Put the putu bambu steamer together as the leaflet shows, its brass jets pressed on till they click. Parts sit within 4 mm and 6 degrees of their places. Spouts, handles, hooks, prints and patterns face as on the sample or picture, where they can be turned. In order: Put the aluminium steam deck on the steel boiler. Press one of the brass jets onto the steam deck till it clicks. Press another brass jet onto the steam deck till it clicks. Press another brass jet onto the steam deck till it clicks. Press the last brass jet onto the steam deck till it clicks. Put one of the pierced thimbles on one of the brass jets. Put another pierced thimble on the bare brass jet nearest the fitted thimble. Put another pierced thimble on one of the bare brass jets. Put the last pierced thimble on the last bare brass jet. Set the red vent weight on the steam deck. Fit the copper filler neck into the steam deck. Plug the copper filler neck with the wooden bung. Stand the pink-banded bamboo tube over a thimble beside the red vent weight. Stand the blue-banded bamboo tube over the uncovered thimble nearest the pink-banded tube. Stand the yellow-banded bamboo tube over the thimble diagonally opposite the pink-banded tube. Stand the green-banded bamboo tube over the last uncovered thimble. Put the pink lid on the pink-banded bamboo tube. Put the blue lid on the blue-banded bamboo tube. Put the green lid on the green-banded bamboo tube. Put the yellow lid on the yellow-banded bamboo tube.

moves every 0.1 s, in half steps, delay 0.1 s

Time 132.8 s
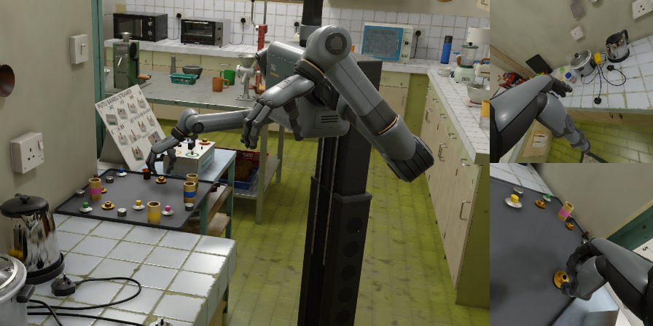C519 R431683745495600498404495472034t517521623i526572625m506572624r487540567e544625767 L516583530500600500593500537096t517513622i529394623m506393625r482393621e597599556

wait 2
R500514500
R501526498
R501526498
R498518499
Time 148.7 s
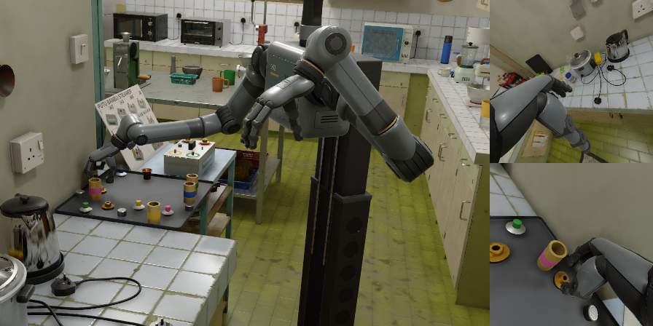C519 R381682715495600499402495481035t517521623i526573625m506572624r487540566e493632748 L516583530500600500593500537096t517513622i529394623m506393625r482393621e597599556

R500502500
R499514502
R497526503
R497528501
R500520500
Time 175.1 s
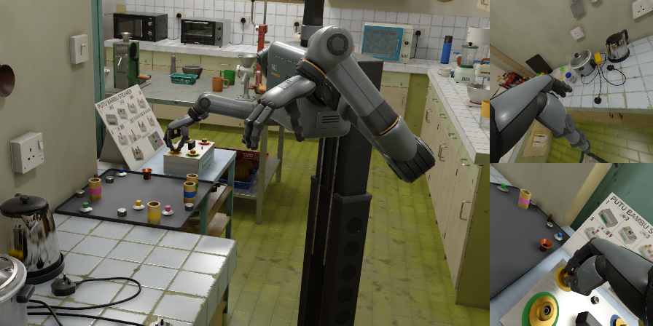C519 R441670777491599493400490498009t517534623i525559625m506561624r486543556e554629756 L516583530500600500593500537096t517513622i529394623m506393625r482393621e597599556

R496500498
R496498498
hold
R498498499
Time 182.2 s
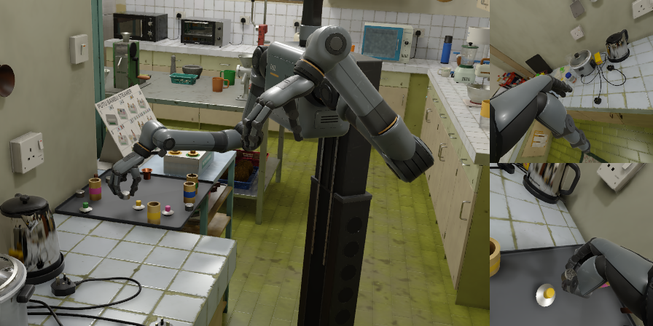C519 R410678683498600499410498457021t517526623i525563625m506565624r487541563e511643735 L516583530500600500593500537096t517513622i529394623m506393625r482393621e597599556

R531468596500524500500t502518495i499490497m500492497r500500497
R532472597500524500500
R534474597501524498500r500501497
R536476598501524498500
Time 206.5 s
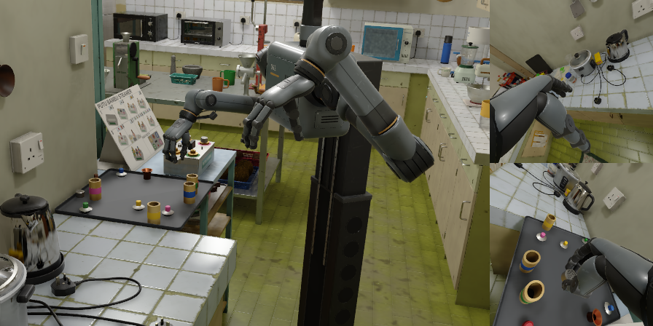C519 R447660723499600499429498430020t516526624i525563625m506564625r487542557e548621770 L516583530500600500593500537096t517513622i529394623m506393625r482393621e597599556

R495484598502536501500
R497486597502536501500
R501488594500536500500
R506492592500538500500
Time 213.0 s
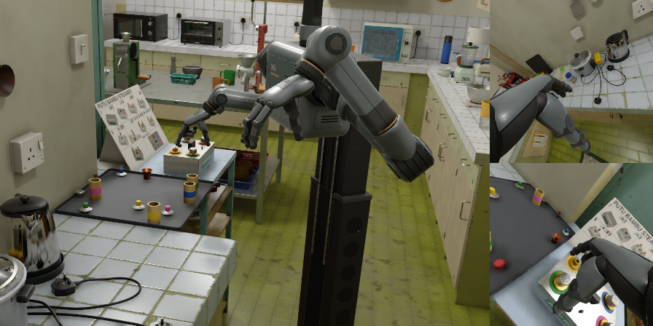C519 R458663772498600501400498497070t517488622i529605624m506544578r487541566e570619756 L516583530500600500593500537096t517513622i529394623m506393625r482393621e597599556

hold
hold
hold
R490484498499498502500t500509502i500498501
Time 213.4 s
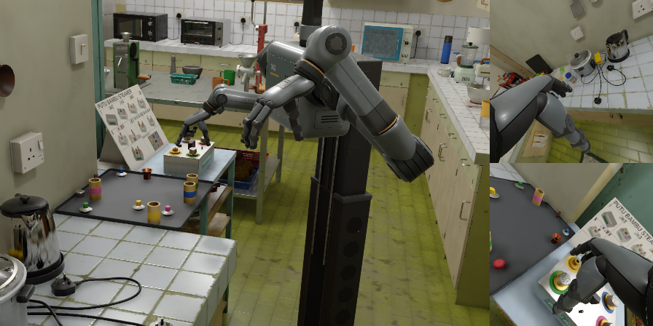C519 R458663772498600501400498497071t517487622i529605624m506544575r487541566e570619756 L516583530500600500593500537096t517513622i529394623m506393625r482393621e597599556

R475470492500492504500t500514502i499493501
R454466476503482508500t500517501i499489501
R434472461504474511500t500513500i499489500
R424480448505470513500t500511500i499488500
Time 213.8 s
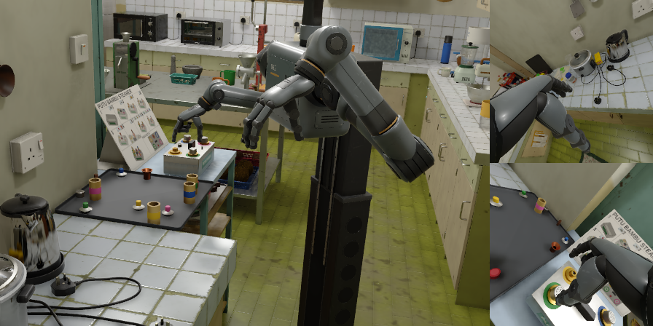C519 R451657768493600501401493488051t517503624i528596625m506544575r487541566e567619759 L516583530500600500593500537096t517513622i529394623m506393625r482393621e597599556

R422490443505468513500t500510500i499488500e435522524
R421496440508466512500t500511500i499487500
R419498439510466513500t500507500i499488500
R421502440509466515500t500503500i500495500
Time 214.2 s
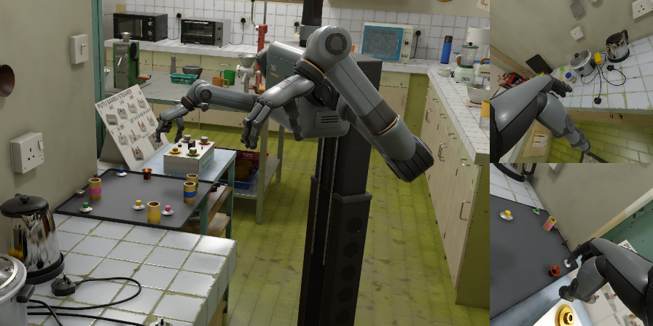C519 R433655755484599504408486463031t517515624i527581625m506544575r487541566e553623766 L516583530500600500593500537096t517513622i529394623m506393625r482393621e597599556

R424506439509468515500i500496500
R424508439510468513500
R424510439510468511500i500496500
R422514438512468512500t500507499i499491499m500500498r500500498
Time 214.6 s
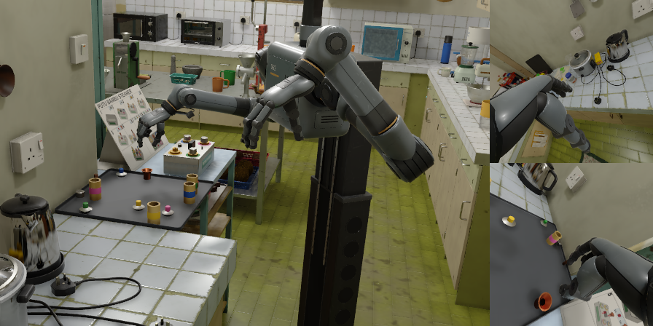C519 R416656742473596506421482441027t517516624i526576625m506544575r487541566e536625770 L516583530500600500593500537096t517513622i529394623m506393625r482393621e597599556

R422516438514468513500t500502500i500498500m500499500r500499500
R423516436514468513500t500500501i500502500m500500501r500500501e415502490
R423518436514468513500t500497500m500500501e414502483
R425522437515468511500e414498478
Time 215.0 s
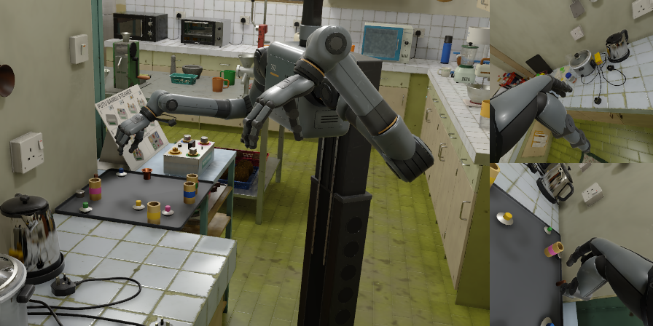C519 R398659728463593508440483422024t517518624i526573625m506544575r487540566e517625769 L516583530500600500593500537096t517513622i529394623m506393625r482393621e597599556

R423526436517468512500
R423530436517470512500
R427534438517472512500
R433536443516474509500
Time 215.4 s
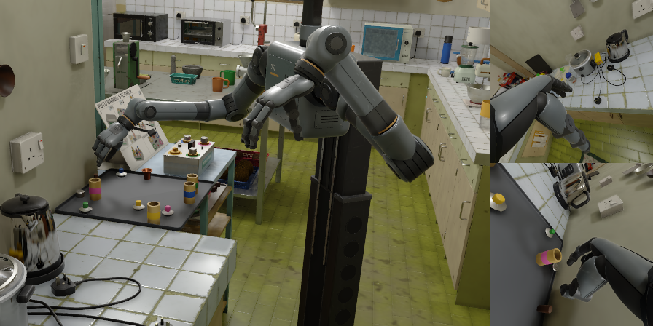C519 R381665715453588510461490409026t517517623i526575625m506544575r487541567e497624763 L516583530500600500593500537096t517513622i529394623m506393625r482393621e597599556

R442538449514478508500
R458534462510484507500
R476530474505490504500
R487534484504494502500
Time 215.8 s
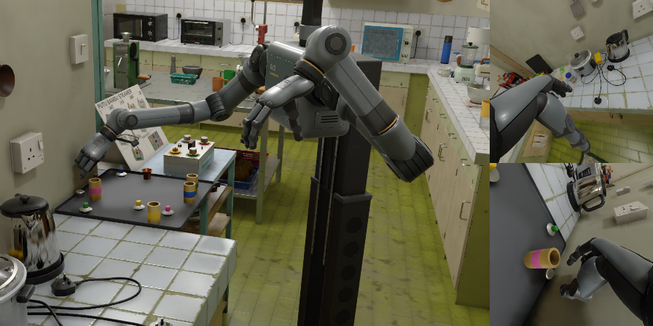C519 R369672705447584511475497403026t517517623i526575625m506544575r487541567e483622753 L515583530500600500593500537096t517513622i529394623m506393625r482393621e597599556

R493536491
R495534496
R499532497
R500522500
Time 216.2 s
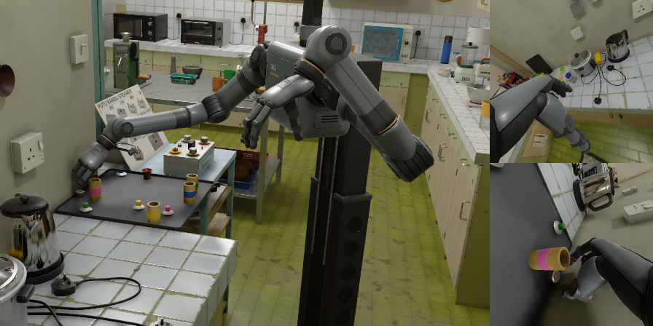C519 R368680703447584511476498403026t517517623i526575625m506544575r487541567e480623749 L516583530500600500593500537096t517513622i529394623m506393625r482393621e597599556

R502514501
hold
hold
hold
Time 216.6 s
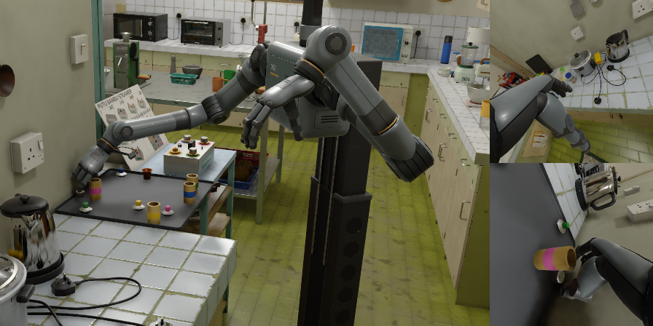C519 R368682703447584511476498403026t517517623i526575625m506544575r487541567e480624748 L516583530500600500593500537096t517513622i529394623m506393625r482393621e597599556

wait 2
R499502502
R495506502
R493508501
R493508501
R493508501
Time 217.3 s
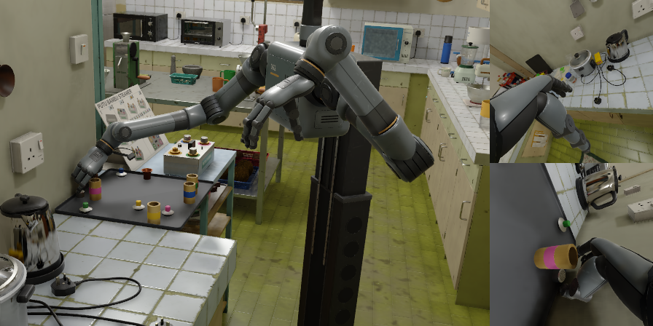C519 R367684703447584511476498403026t517517623i526575625m506544575r487541567e479623747 L516583530500600500593500537096t517513622i529394623m506393625r482393621e597599556

R493508501
R495510502
R499510502
R499510502
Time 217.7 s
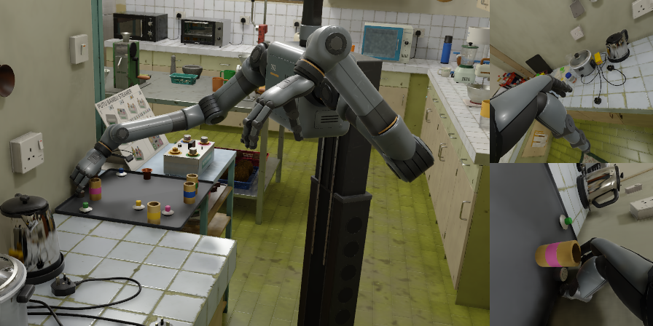C519 R366686704447584511476498403026t517517623i526575625m506544575r487541567e477623745 L516583530500600500593500537096t517513622i529394623m506393625r482393621e597599556

R500510500
R500510500
R500512500
hold
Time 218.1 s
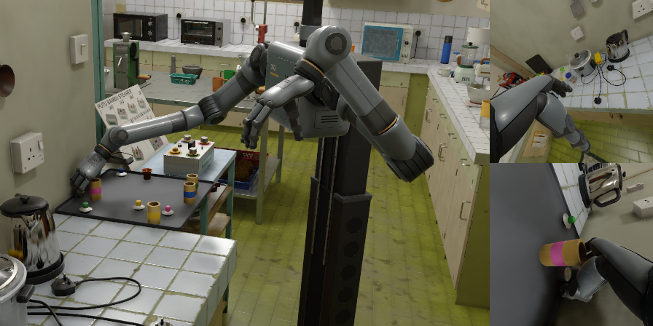C519 R366688704447584511476498403026t517517623i526575625m506544575r487541567e477623744 L516583530500600500593500537096t517513622i529394623m506393625r482393621e597599556

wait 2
Rt500503500i500498500
Rt500505500i500495500
hold
Rt500504500i500495500
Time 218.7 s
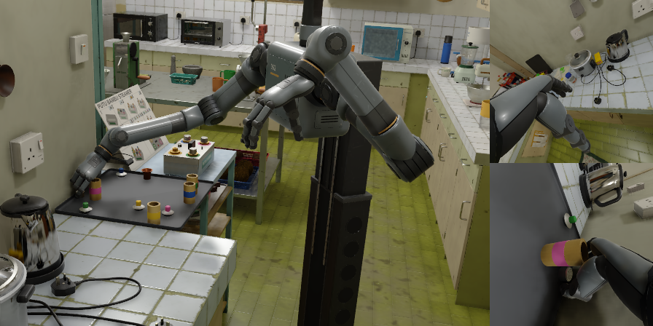C519 R366689704447584511476498403023t517519623i526573625m506544575r487541567e477623744 L516583530500600500593500537096t517513622i529394623m506393625r482393621e597599556

Rt500503500i500495500
Rt500503500i500495500
Rt500503500i500495500
Rt500503500i500495500
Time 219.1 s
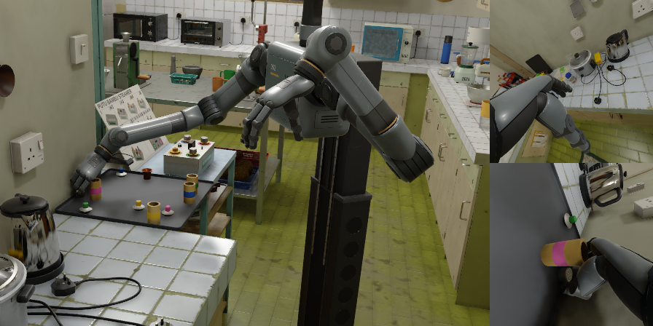C519 R366689704447584511476498403015t517523623i525567625m506544575r487541567e477623744 L516583530500600500593500537096t517513622i529394623m506393625r482393621e597599556

Ri500496499r500500499
Rt501510498i499490497m500500497r500500497
Rt502517496i499484494
Rt502518495m500500497r500500497
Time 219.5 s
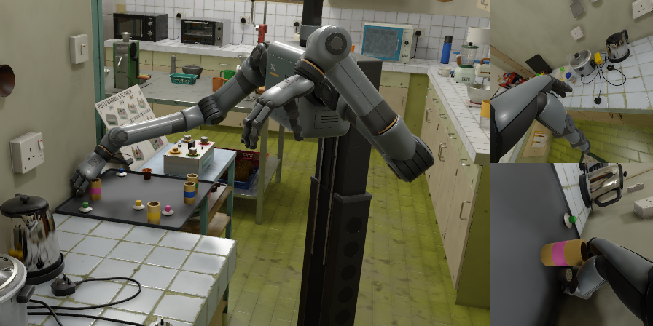C519 R366689704447584511476498403014t516524624i525564625m506544574r487541566e477623744 L516583530500600500593500537096t517513622i529394623m506393625r482393621e597599556

R500496500t503519495i499483494m500500497r500500497
R500478500m500500497r500500497
R502454501i499482494m500500497r500500497
R509432508499504502500m500500497r500500497
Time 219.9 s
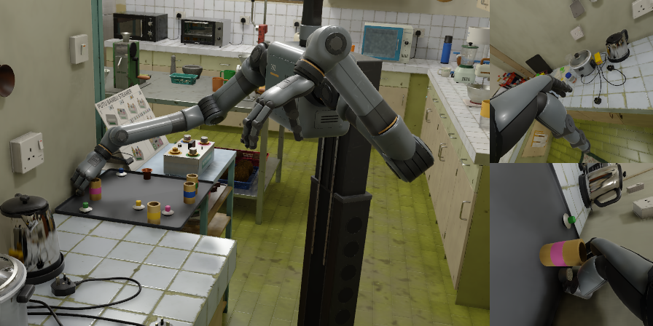C519 R365687704447584511476498403011t515526623i525564625m506544570r487541562e477623744 L516583530500600500593500537096t517513622i529394623m506393625r482393621e597599556

R519422521500510500500
R541434542498518499500m500500497r500501497
R562450559498528499500e576520552
R570464569500534500500m500500497e588526542
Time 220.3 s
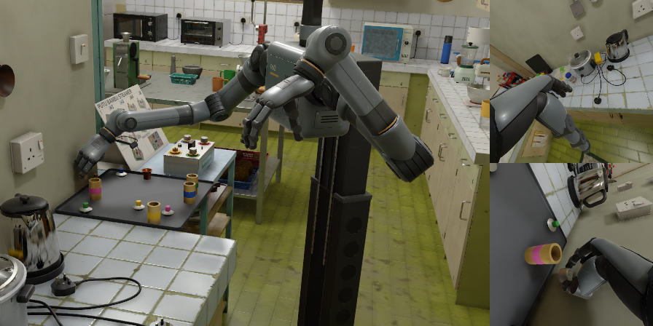C519 R370672709448584515469498405011t515526623i525564625m506544567r487541559e484623754 L516583530500600500593500537096t517513622i529394623m506393625r482393621e597599556

R571468572500536500500r500501499e590522534
R573474573500536500500e589520525
R573478573500536500500
R575482574500538500500
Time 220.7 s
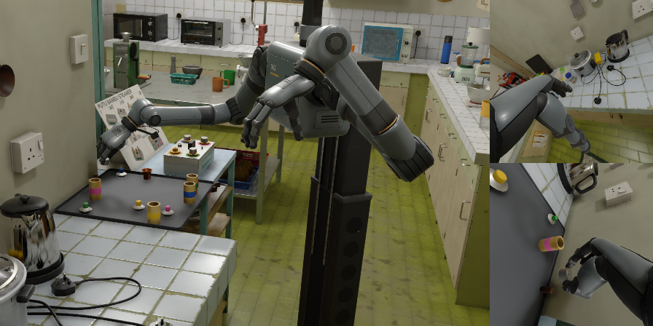C519 R386664725453584527446497416011t515526623i525564625m506544564r487542557e503628762 L516583530500600500593500537096t517513622i529394623m506393625r482393621e597599556

R572484575501538498500
R574484575501538498500
R574486575501538498500
R577488574501538498500
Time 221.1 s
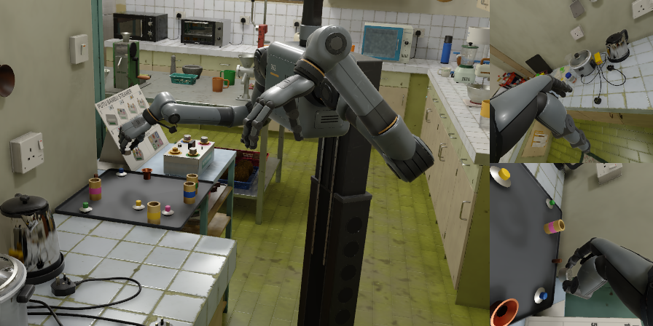C519 R402660741462584539425497434011t515526623i525564625m506544564r486542557e521630764 L516583530500600500593500537096t517513622i529394623m506393625r482393621e597599556

R575490574502538501500t505518495m500501499e577508479
R575494574502538501500e575508473
R577496574501538498500e570502474
R577500574501538498500e566498474
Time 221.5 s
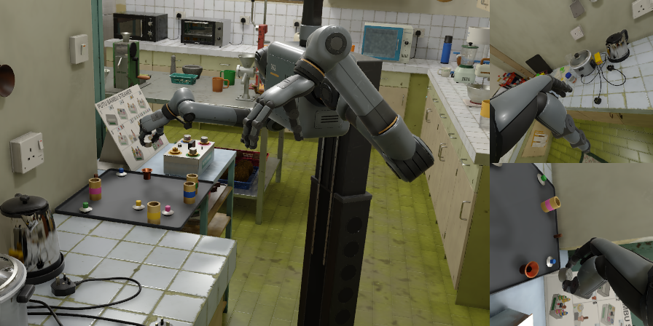C519 R419657758474584548410496457012t516526623i525564625m506545563r486542557e538631761 L516583530500600500593500537096t517513622i529394623m506393625r482393621e597599556

R574504571501536498500e560498471
R561508557501528498500
R546510539500522500500
R531512524500514500500
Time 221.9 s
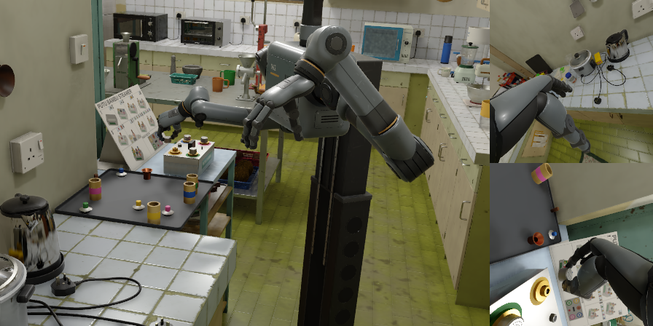C519 R435658773488584552402497481012t516526623i525564625m506545563r486542557e551631756 L516583530500600500593500537096t517513622i529394623m506393625r482393621e597599556

R520514513501508498500
R511512505
R504510502
R502506501500502500500
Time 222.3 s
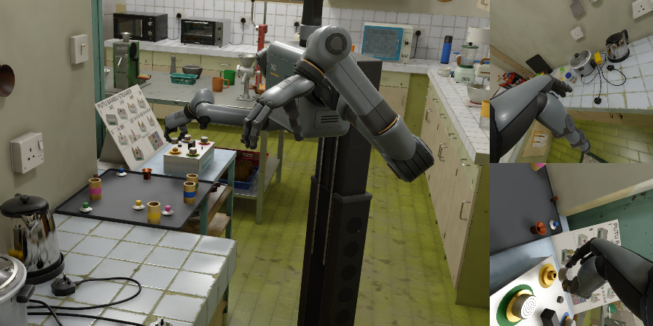C519 R440660776492584553401497489012t516526623i525564625m506545563r486542557e555631753 L516583530500600500593500537096t517513622i529394623m506393625r482393621e597599556

hold
hold
hold
hold
hold
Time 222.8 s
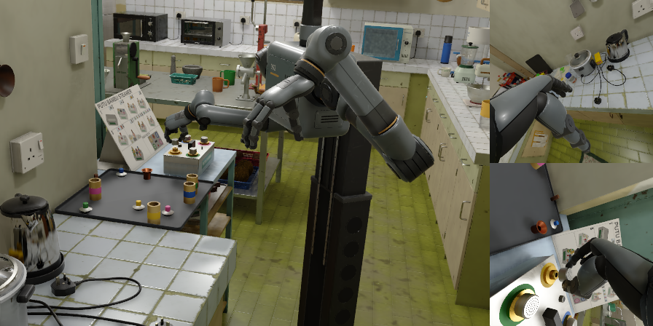C519 R440661776492584553401497489012t516526623i525564625m506545563r486542557e555631752 L516583530500600500593500537096t517513622i529394623m506393625r482393621e597599556

hold
R500502500499500502500
R501506503499500506500
R503510503499500508500
R501512503499498508500t505517496
R502512501499500506500
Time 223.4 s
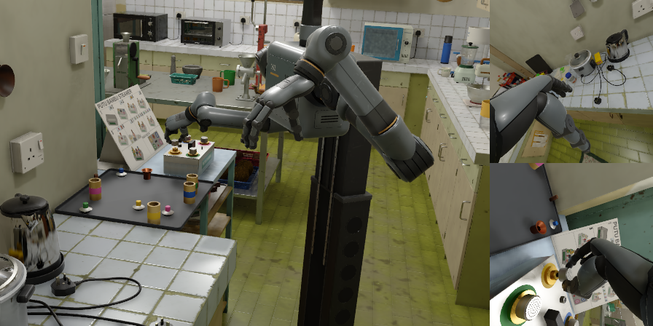C519 R440662777489584553401494490012t516526623i525564625m506545563r486542557e557631750 L516583530500600500593500537096t517513622i529394623m506393625r482393621e597599556

R502512501498500504500
R500512500
R500512500
R498510499
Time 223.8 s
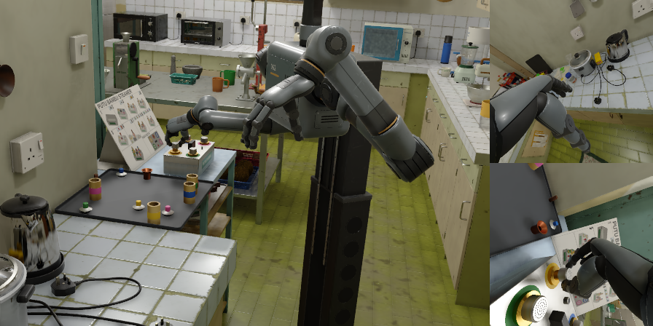C519 R440665777486584552401491489012t517526623i525564625m506545563r486542557e559631749 L516583530500600500593500537096t517513622i529394623m506393625r482393621e597599556

R498510499
R500510500
R500512500e502496505
R500508500e502494510
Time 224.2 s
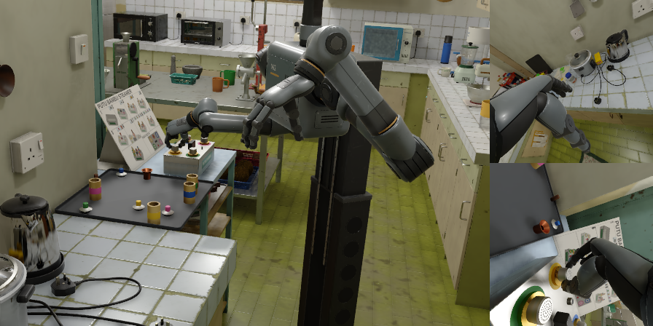C519 R440667777486585552401491489012t517526623i525564625m506545563r486542557e558631748 L516583530500600500593500537096t517513622i529394623m506393625r482393621e597599556

R500504500e501498507
hold
hold
hold
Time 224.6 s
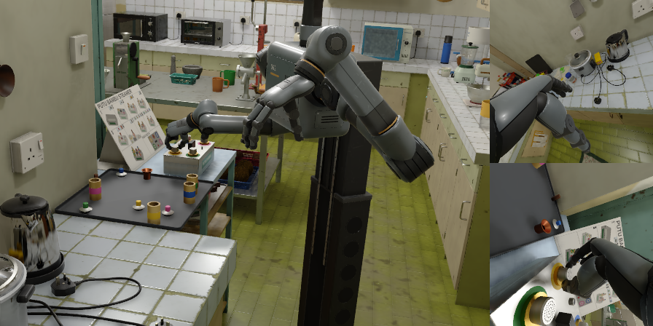C519 R440668777486584552401490489012t517526623i525564625m506545563r486542557e559631749 L516583530500600500593500537096t517513622i529394623m506393625r482393621e597599556

Rt502509498i499491497
Rt501500500i500499500
Rt500499500i500501500
Rt500498500i500501500
Rt500498500i500502500
Rt500497500i500502500
Rt501492500i501510500m500499504r500499504
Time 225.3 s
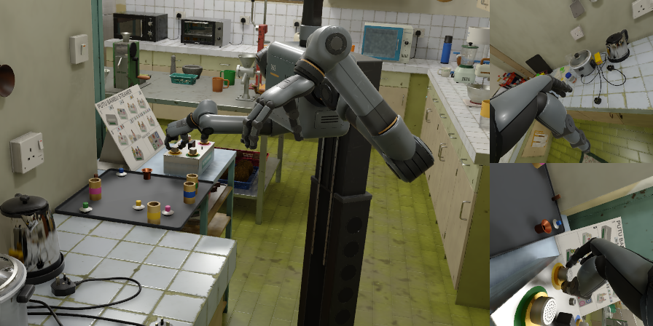C519 R440668777486585552401491489016t516523623i525567625m506545563r486542557e559631749 L516583530500600500593500537096t517513622i529394623m506393625r482393621e597599556

Ri501510500m500498507r500499505
Rm500499508r500499505
Rt500498500m500500507r500499505
Rm500501505r500499505
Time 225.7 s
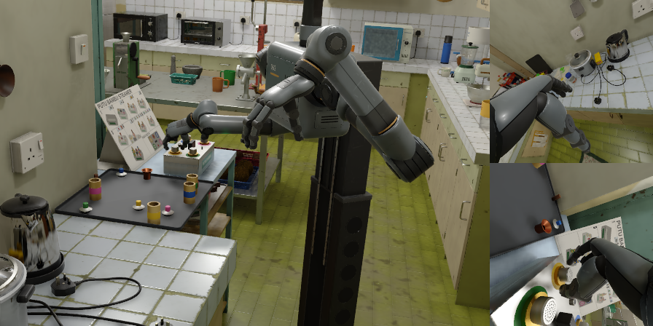C519 R440668777486585552401490489028t517516623i526576625m506543570r487541562e559631749 L516583530500600500593500537096t517513622i529394623m506393625r482393621e597599556

Rm500500503
R500492500m500500502
R500480500
R499474502
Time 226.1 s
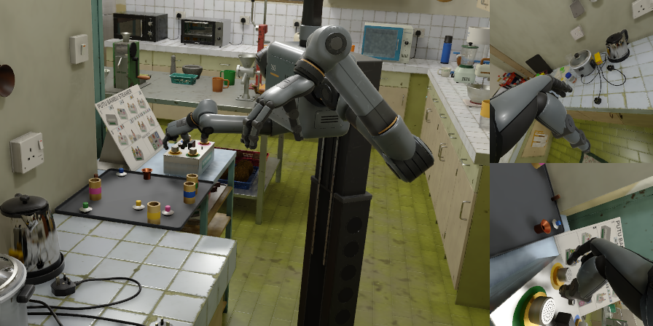C519 R440667777486585552401490489028t517515623i526577625m506544575r487540566e559631749 L516583530500600500593500537096t517513622i529394623m506393625r482393621e597599556

R499474502
R500480500
hold
hold
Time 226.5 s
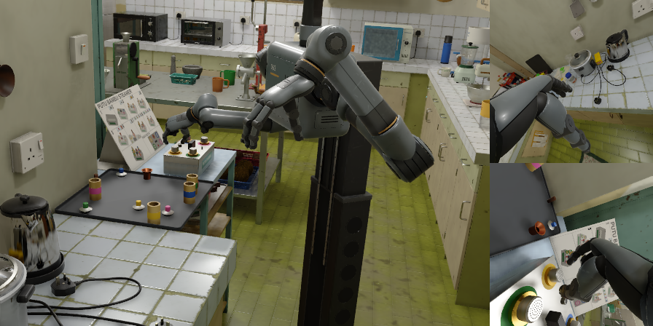C519 R440662777486585552401490489028t517515623i526577625m506544575r487540566e559630751 L516583530500600500593500537096t517513622i529394623m506393625r482393621e597599556

R500500500
hold
Ri500501500m500500501
Rt500494501i501508501m500501511
Rt500483501i501516501m500514533
Rt500476499i502524499m500544546
Rt500478497i502521497m500558537
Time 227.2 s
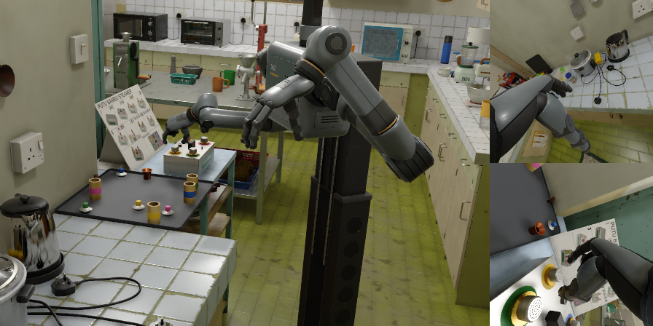C519 R440662777486584552401490489039t517509624i527585626m506545588r487540566e559630751 L516583530500600500593500537096t517513622i529394623m506393625r482393621e597599556

Rm500544517
Rm500524501
Rm500511499
Rt500499500i500501500
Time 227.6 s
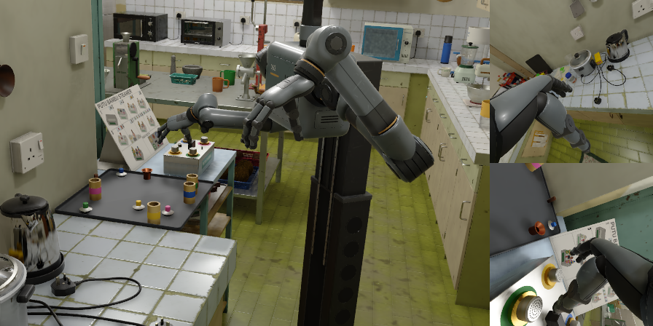C519 R440662777486584552401490489096t517488622i529605624m506600625r487540566e559630751 L516583530500600500593500537096t517513622i529394623m506393625r482393621e597599556

hold
hold
hold
R489488506498500499500t500505501i500499500m500498500
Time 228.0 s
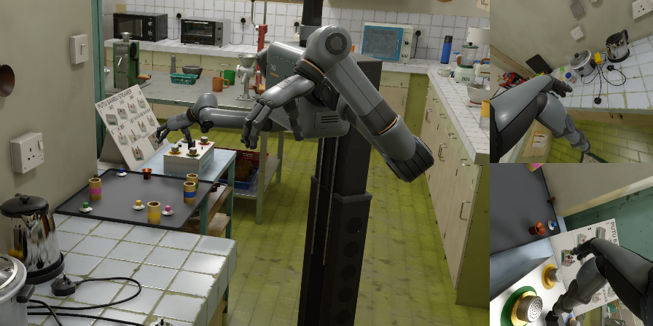C519 R440662777486584552401490489096t517487622i529606623m506607624r487540566e559630751 L516583530500600500593500537096t517513622i529394623m506393625r482393621e597599556

R480478507493498497500t500514502i499494501m500492500
R486486487483494493500t500518501i499489501m500487500
R502500464474490489500t500515501i499485501m500487500
R522514444470488489500t500513500i499487500m500487500
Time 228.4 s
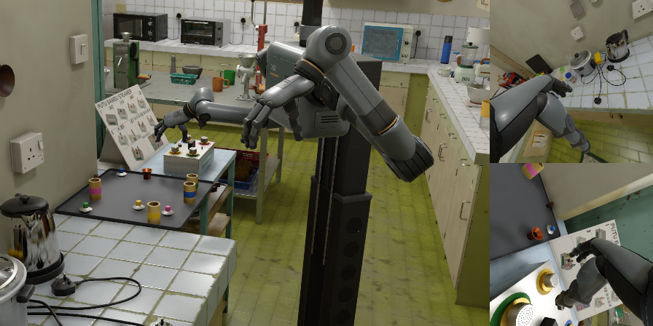C519 R437660775488589544401493487079t517502623i528597625m506597624r487540566e555629756 L516583530500600500593500537096t517513622i529394623m506393625r482393621e597599556

R535524434470488489500t500513500i499488500m500488500
R543534429470490489500t500514500i499488500m500488500
R546538428471490492500t500506500i499488500m500488500
R548542429473490493500t500503500i499490500m500490500
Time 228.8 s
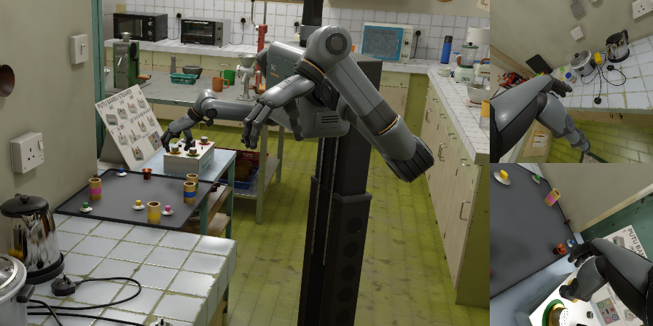C519 R445666760493597522402497479048t517517624i527581625m506582624r487540566e560626757 L516583530500600500593500537096t517513622i529394623m506393625r482393621e597599556

R549544432475492492500t500502500i500495500m500495500
R548542438479494493500i500497500m500497500
R546540444483494495500t500499500i500499500m500500501
R539536456488496497500t500504500i500496500m500497500r500500499
